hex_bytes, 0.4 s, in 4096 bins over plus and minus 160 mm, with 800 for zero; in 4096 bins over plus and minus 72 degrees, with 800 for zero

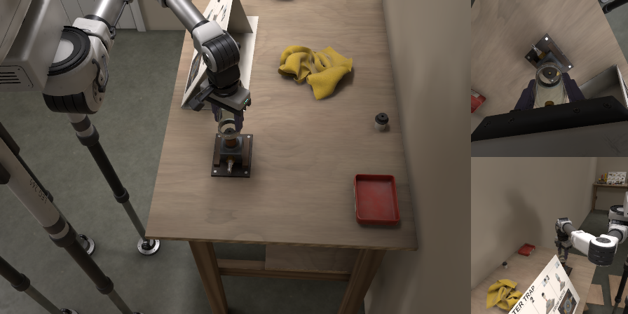R -78 929 753, -1 100 -1, -83 0 56, 51. Base. Camera 1880, -5 82 57, 100 7 0

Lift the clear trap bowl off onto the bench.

9E34B47247FE7F49E1A12800800800
